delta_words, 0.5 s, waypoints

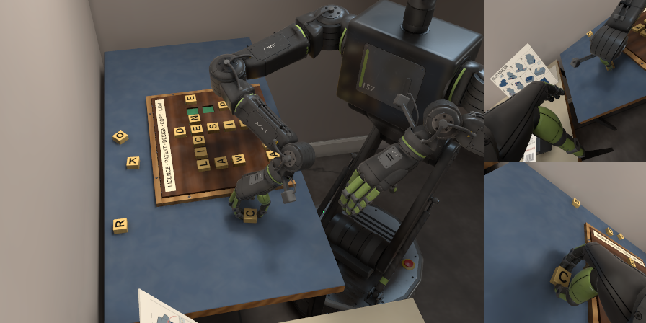R 26 995 801, 0 100 0, -100 0 6, 30, tips 15 25 124, 24 71 125, 7 71 125, -10 40 65, -21 39 58. L 272 795 690, -1 100 -1, 95 1 32, 96, tips 15 12 123, 21 -106 124, 4 -106 125, -13 -107 122, -28 -104 102. Base. Camera 1016, 0 71 70, 100 0 0

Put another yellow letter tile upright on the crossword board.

R left 1 up 40 away 4 close 16t501515497i499491499m500491498r500500494l500500495 L right 0 B500500500
